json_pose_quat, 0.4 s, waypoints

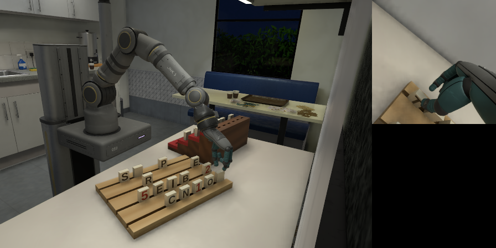R 607 -15 926, 0 0 -100, 95 -32 0, 10, tips 12 24 104, 12 55 105, 6 37 62. Base. Camera 842 -627 1274, -48 81 -32, 85 52 4
{"arm": {"position": [0.607, -0.015, 0.926], "rotation": [0.001, 0.813, 0.583, -0.001], "gripper": 0.010, "thumb": [0.012, 0.024, 0.104], "index": [0.012, 0.055, 0.105], "middle": [0.006, 0.037, 0.062]}, "base": [0.000, 0.000, 0.000]}

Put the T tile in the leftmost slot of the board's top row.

{"arm": {"position": [0.607, -0.014, 0.903], "rotation": [0.002, 0.832, 0.554, 0.000], "thumb": [0.012, 0.026, 0.104], "index": [0.012, 0.053, 0.105]}}
